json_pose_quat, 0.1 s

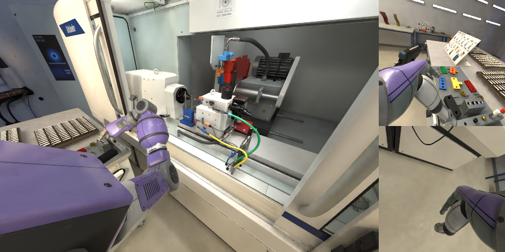R 61 -373 639, -48 4 -88, 68 -62 -39, 13, tips 14 27 125, 15 67 125, 6 43 74, -10 40 66. L 251 640 1115, -3 71 -71, 100 2 -2, 71, tips 15 12 123, 15 -105 124, 7 -43 75, -10 -40 66. Base. Head 37 31. Camera 78 53 1456, 68 52 -52, 60 -80 0
{"right": {"position": [0.061, -0.373, 0.639], "rotation": [0.124, -0.875, -0.416, 0.213], "gripper": 0.013, "thumb": [0.014, 0.027, 0.125], "index": [0.015, 0.067, 0.125], "middle": [0.006, 0.043, 0.074], "ring": [-0.010, 0.040, 0.066]}, "left": {"position": [0.251, 0.640, 1.115], "rotation": [0.278, -0.649, -0.658, -0.262], "gripper": 0.071, "thumb": [0.015, 0.012, 0.123], "index": [0.015, -0.105, 0.124], "middle": [0.007, -0.043, 0.075], "ring": [-0.010, -0.040, 0.066]}, "base": [0.000, 0.000, 0.000], "head": [0.649, 0.549]}

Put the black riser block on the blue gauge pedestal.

{"right": {"position": [0.060, -0.372, 0.640], "thumb": [0.015, 0.028, 0.124], "index": [0.015, 0.066, 0.125]}, "left": {"position": [0.250, 0.641, 1.114], "rotation": [0.278, -0.649, -0.658, -0.261], "thumb": [0.016, 0.012, 0.123], "index": [0.015, -0.106, 0.123]}, "base": [0.047, -0.008, 0.085]}
